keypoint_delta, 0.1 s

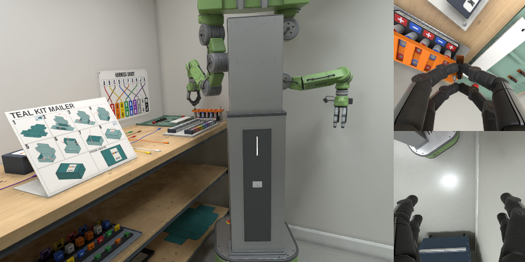R 761 333 1509, 0 100 0, 51 0 86, 126, tips 18 -74 147, 18 74 147, -18 74 147, -18 -74 147. L -33 234 1947, -3 96 27, -99 1 -13, 1, tips 18 9 146, 18 -8 147, -18 -6 145, -18 5 145. Base. Camera 370, -1 22 98, 100 5 0

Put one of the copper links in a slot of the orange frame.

R500500500 L539493501516501504508500498t500490496i500515493m500513494r500487493 B500500500
